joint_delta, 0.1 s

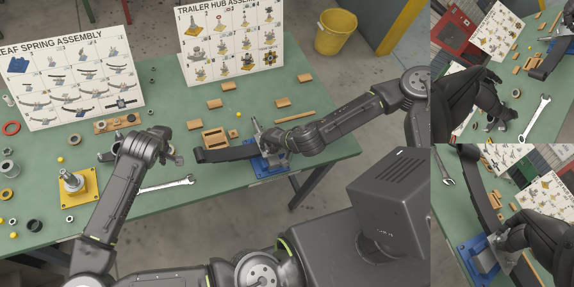R joints 101 28 -113 127 46 -63 89, 426 -1 112, 0 1 -100, 90 43 0, 4, tips 6 26 105, 18 49 106, 6 37 62, -8 35 55, -18 34 49. L joints 105 85 -93 122 89 -63 13, 452 311 233, 0 0 -100, -90 43 0, 45, tips 13 0 104, 13 -79 106, 6 -37 62, -8 -34 55, -18 -33 50. Torso joints 711. Base. Camera 41 323 988, 45 -17 -88, -30 -95 3

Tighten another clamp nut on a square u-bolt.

R500500500500500500500496t508507498i497494498m500500500r500500500l500500500 L500500500500500500500499t500500500i500500500m500500499r500500499l500500500 B500500500
